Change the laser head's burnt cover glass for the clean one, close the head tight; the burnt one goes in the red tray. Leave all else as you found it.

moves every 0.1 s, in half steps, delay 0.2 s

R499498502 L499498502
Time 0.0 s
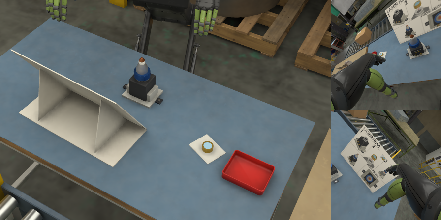C547 R420720567500600500477500403096t515488623i521606624m504606625r487607622l472604602e395712648 L532739576500600500522499598096t515512623i521394624m504394625r487393622l472396602e601726622

hold
Li501500500r500511501l500502501
Li502500500m501500500r500542494l502524507
Lm502500500r502564467l506554496
Li502500500r503553448l507562468
Lr502525453l504540454
Lr501504475l502513464
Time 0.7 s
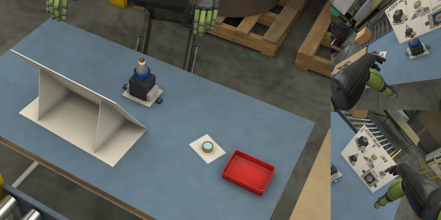C547 R420720567500600500477500403096t515488623i521606624m504606625r487607622l472604602e395712648 L532739576500600501522499598096t515512623i523395624m505394625r488435615l474421609e601727622

hold
Lr500500498
Lr500500498l501500498 B501501496
B505505486
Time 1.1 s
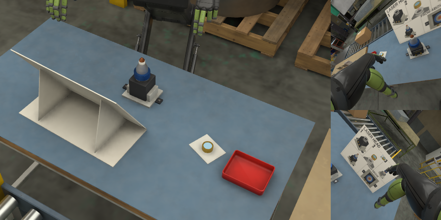C547 R420720567500600500477500403096t515488623i521606624m504606625r487607622l472604602e395712648 L532739576500600501522499598096t515512623i524395624m506394625r490460568l478461564e601726622

Ll500500498 B511510471
Ll500500498 B517514457
B521517445
R501500498 B524520436
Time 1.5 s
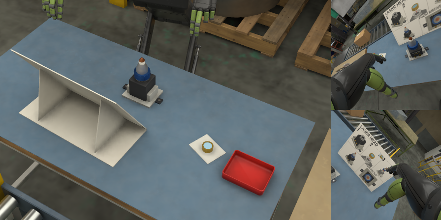C547 R416720568500600500473500404096t515488623i521606624m504606625r487607622l472604602e395712650 L528739573500600500526500597096t515512623i524395624m506394625r490460566l479461562e600727615

L499498502l500500499 B527522429
B529523426
B529523425
B527522428
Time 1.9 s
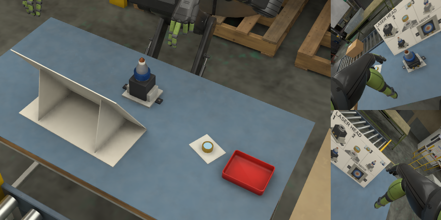C547 R402720572500600500458500409096t515488623i521606624m504606625r487607622l472604602e393712657 L513739559500600501541499591096t515512623i524395624m506394625r490460566l479461560e588727586

B526521433
B522518443
B518515452
B513511465
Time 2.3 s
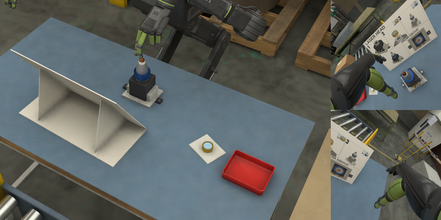C547 R381720582500600500438500422096t515488623i521606624m504606625r487607622l472604602e392712667 L485739543500600501561499579096t515512623i524395624m506394625r490460566l478461560e568726555

B507506480
hold
hold
hold
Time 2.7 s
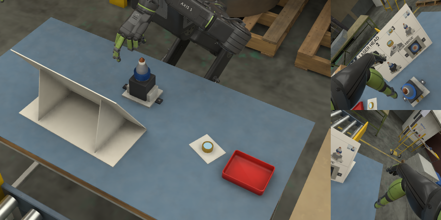C547 R372720589500600500429500429096t515488623i521606624m504606625r487607622l472604602e393712672 L472739539501600501570499572096t515512623i524395624m506394625r490460566l478461560e555726541

hold
hold
hold
hold
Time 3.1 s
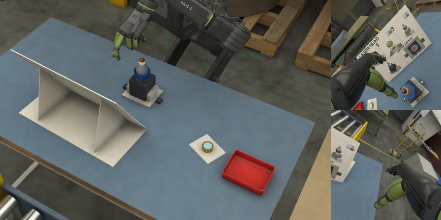C547 R372720590500600500429500429096t515488623i521606624m504606625r487607622l472604602e393712672 L472739540500600500570500572096t515512623i524395624m506394625r490460566l478461560e555726541

hold
L504498506499520502500t500497501i500504501m500504500
R501498503 L507502510499544502500t500488501i500513501m500512500
L512506512498566499500i500507501m500512500
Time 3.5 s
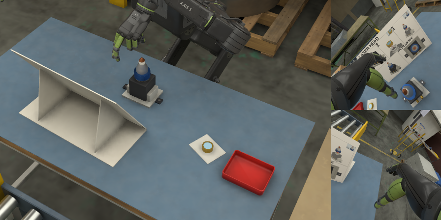C547 R372720589500600500429500429096t515488623i521606624m504606625r487607622l472604602e393712672 L472739539500600500570499572096t515512623i524395624m506394625r490460566l478461560e555726541

L513506515498582499500t500494500i500505500m500505500
L514506517500588500500t500496500i500503500m500504500
L514506517500590500500t500495501m500503500r500500499
L512506516500590500500t500497500m500503500r500499500e495516496
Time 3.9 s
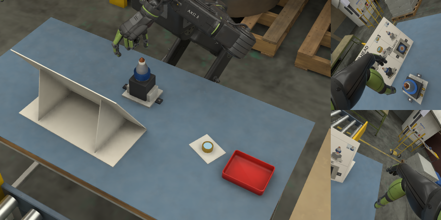C547 R372720589500600500429500429096t515488623i521606624m504606625r487607622l472604602e393712672 L474741541501600500594500534082t515501624i524404626m506405625r490460566l478461560e560732541

L512508516500592500500t500494500m500502500r500500499e484512493
L512508516500590500500t500502500i500499500m501500500r500500501e467508490
L512510516500588500500t500502500i500500499
L512512516500588500500
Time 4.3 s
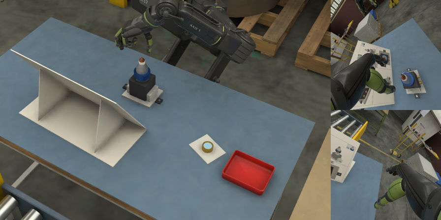C547 R372720589500600500429500429096t515488623i521606624m504606625r487607622l472604602e393712672 L477742544500600500595500468074t515497625i524408626m506408625r490460566l478461560e560736540

L512512516498588499500
L512516516498588499500
L512520516500582500500i500500501m499500500e450504493
L510524513500564500500
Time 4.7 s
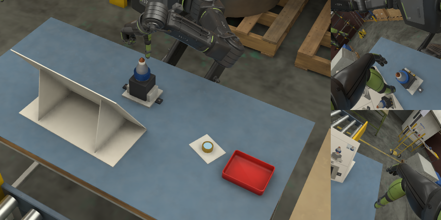C547 R372720589500600500429500429096t515488623i521606624m504606625r487607622l472604602e393712672 L479745547500600500556500417076t515499625i524408625m507408625r490460566l478461560e550738538

L507524510498540499500e481500498
L505516504499518497500
L503504503500506500500
hold
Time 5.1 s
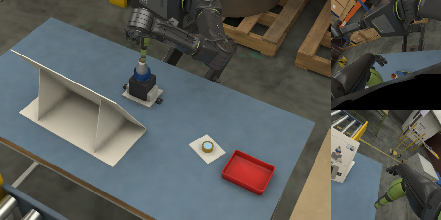C547 R372720589500600500429500429096t515488623i521606624m504606625r487607622l472604602e393712672 L481750550500600500512500401076t515499625i524408626m506408625r490460567l478461560e543739537

hold
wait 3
L500496504
hold
hold
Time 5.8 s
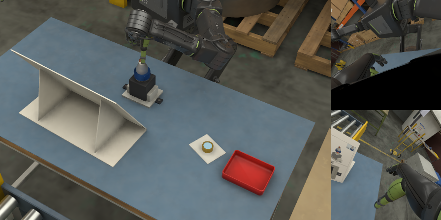C547 R372720589500600500429500429096t515488623i521606624m504606625r487607622l472604602e393712672 L481751550500600500509500400076t515499625i524408626m506408625r490460567l478461560e542739537

hold
L498520504498504499500
L494542504498514499500
L494550504500538500500e485492500
L497546503500564500500e482450505
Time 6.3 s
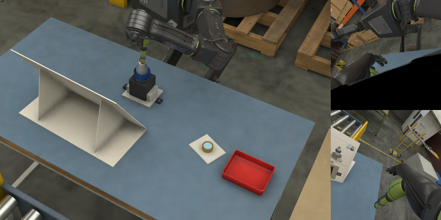C547 R372720589500600500429500429096t515488623i521606624m504606625r487607622l472604602e393712672 L481753550500600500508500400076t515499625i524408626m506408625r490460567l478461560e542740537

L498542504500578500500e473420512
L498538504500580500500e466416518
L501534503500568500500e466436518
L502532501500552500500e474468510
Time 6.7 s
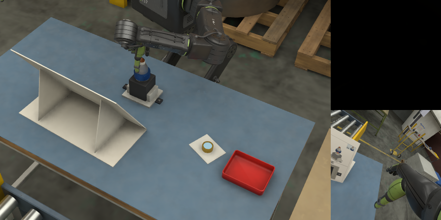C547 R372720589500600500429500429096t515488623i521606624m504606625r487607622l472604602e393712672 L480763550500600500468500405076t515499625i524408626m506408625r490460567l478461560e539732538

L502534501500534500500e481494503
L502534501e492508499
L502526501
hold
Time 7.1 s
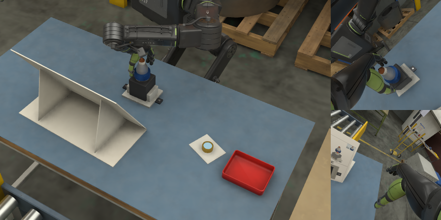C547 R372720589500600500429500429096t515488623i521606624m504606625r487607622l472604602e393712672 L480771550500600500433500426076t515499625i524408626m506408625r490460567l478461560e533724541

L501500503
hold
hold
Lm500501500
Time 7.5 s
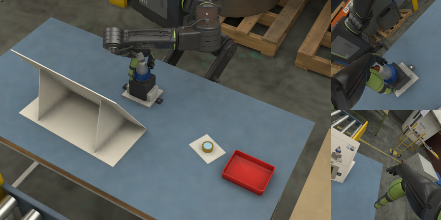C547 R372720589500600500429500429096t515488623i521606624m504606625r487607622l472604602e393712672 L480774550500600500432500426076t515499625i524408626m506408625r490460567l478461560e533725540

Lt500489500i500510500m500512500
hold
Lt500490500i500510500m500512500
Lt500490500i500510500
Lt500492500i500504500m500505500
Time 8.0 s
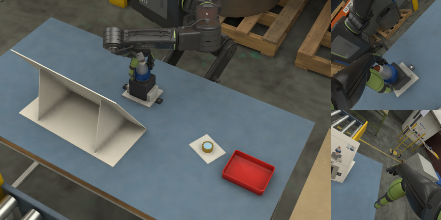C547 R372720589500600500429500429096t515488623i521606624m504606625r487607622l472604602e393712672 L480774550500600500432500426066t515494625i524413626m506414625r490460567l478461560e533725540

Lt500497499i500502499m500503499r500500499
Lt501485498i499507499m500508498r500500497l501499498
Lt502473494i499514498m500513496
L504498502498486499500t502470494i498516498m500515496r500500497l501499497
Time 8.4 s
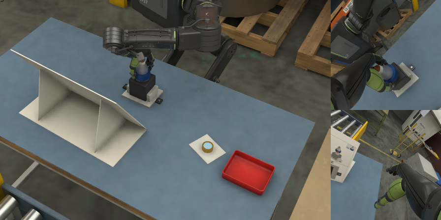C547 R372720589500600500429500429096t515488623i521606624m504606625r487607622l472604602e393712672 L480774550500600500432500426053t515487625i524418626m506421625r490460566l478461560e533725540

L505498502498462499500t502468492i498518497m500517495r500500497
L507496503500446500500i498518497r500500497l500500498
L505496502502442501500i499516498m500516496r500500497l500500498e542502499
L505496502502436501500t505469493i499514498m500515496r500500497l500500498
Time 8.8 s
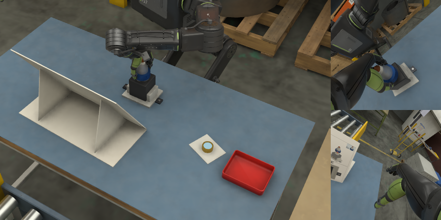C547 R372720589500600500429500429096t515488623i521606624m504606625r487607622l472604602e393712672 L480775550501600499447500415050t514486624i524421625m506423625r490460562l479460556e536726540

L504496502500428500500t506471494i499513498m500514497l500499498
L503496503500424500500t507473495i498512498m500513497r500499497l500499498e563508506
L501496503500420500500t507475495i498511498m500512497l500499498
L501496503500420500500t506477496i499510498m500510497l500499498e567506512
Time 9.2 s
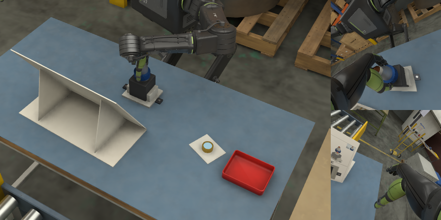C547 R372720589500600500429500429096t515488623i521606624m504606625r487607622l472604602e393712672 L480775550500600500493500400050t513487624i524421625m506424625r490460559l479460554e546727540

L501496503502422501500t506478497i499509499r500499498l500499498
L501496503501442503500t505478497m500509498
L500496504501472503500r499499499
L500496504500492500500t505476496i499510499m500510498r499498499
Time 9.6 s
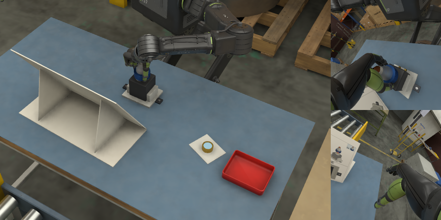C547 R372720589500600500429500429096t515488623i521606624m504606625r487607622l472604602e393712672 L480775550500600500548500412050t514488624i524421625m506424625r490459557l478458551e559728542

Lt505475496
Lt505474495i499511498m500511497
L502498505500474500500t504473495i499512498
L505498502500434500500e555508520
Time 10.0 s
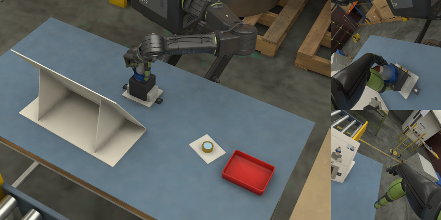C547 R372720589500600500429500429096t515488623i521606624m504606625r487607622l472604602e393712672 L480774549500600500554500416050t515487624i524421625m506424625r490457556l478458551e563729543

L506498501500408500500
L506498501500402500500
L505498502502404501500
L505500504502406501500e539508521
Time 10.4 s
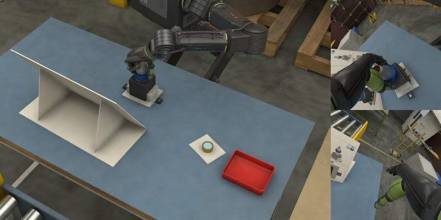C547 R372720589500600500429500429096t515488623i521606624m504606625r487607622l472604602e393712672 L480775549501600499583499444050t515487624i524421625m506423625r490457556l478458551e572731546

L505500504500410500500
L504500506500410500500
L504500506500410500500
L506500507500408500500e468478488
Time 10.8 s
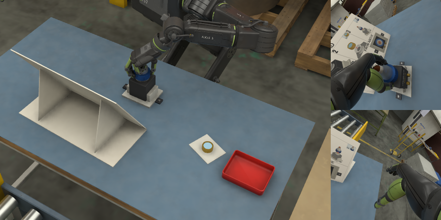C547 R372720589500600500429500429096t515488623i521606624m504606625r487607622l472604602e393712672 L481774548500600500599500517050t515486624i524420625m506423625r490457556l478458551e580733550

L503500508500406500500e448466479
L503500508500402500500t504475495m500513496
L503500508498400499500
L501500507499396497500e389422488
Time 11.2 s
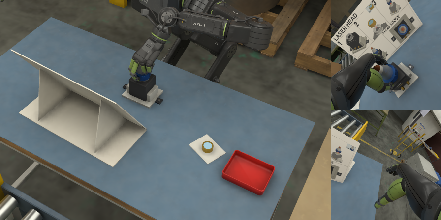C547 R372720589500600500429500429096t515488623i521606624m504606625r487607622l472604602e393712672 L482774549500600501566500575050t516486624i524420625m506423625r490457556l478458551e575729548

L500500509501396498500t502475495i498514498m499513497e383418503
L500500509501396498500e387432509
L501500507499394497500t502474495e393454509
L499500506499396497500e407466513
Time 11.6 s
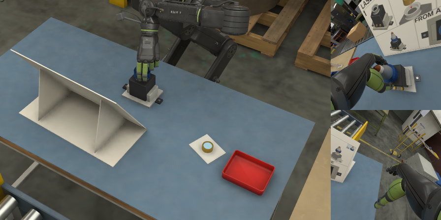C547 R372720589500600500429500429096t515488623i521606624m504606625r487607622l472604602e393712672 L482774550499600500496500600050t517486624i524420625m506423625r490457556l478458551e555714546

L499500506501396498500e418462523
L499500506500396500500e431466526
L499500506500396500500e440468528
L500500504500428500500e461476524
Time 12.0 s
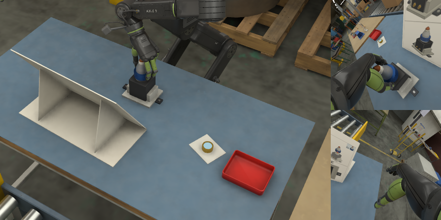C547 R372720589500600500429500429096t515488623i521606624m504606625r487607622l472604602e393712672 L482774551500600500428500570050t516486624i523420625m505424625r490457556l478458551e535705550

L501500503500468500500
hold
Lt500475495m501512497
Lt500477496i499512499m501511497
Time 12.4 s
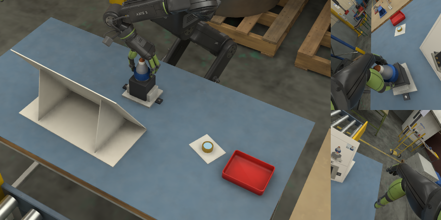C547 R372720589500600500429500429096t515488623i521606624m504606625r487607622l472604602e393712672 L482774551500600499406500534050t517486624i523420625m505424625r490457556l478458551e527699555

Lt500490499i500505500m500505499
Lt500501500i500499500m499500500
Lt500503500i500497500m499498500
Lt500504500i500495500m500496500
Lt499508500i500491500m500489500r500501502l500501501
L502498501500500500500t499506500i500495500m501490500r500502506l501502505
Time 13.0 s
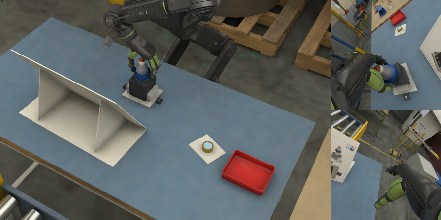C547 R372720589500600500429500429096t515488623i521606624m504606625r487607622l472604602e393712672 L482774551500600500406500534054t517489624i524418625m505422625r490457556l478458551e527699555

Lt499503500m501493500r500501505l500501503
Lt499500500m501498500r500501503l501502506
L502498501500532500500r501502504
L503498497500574500500
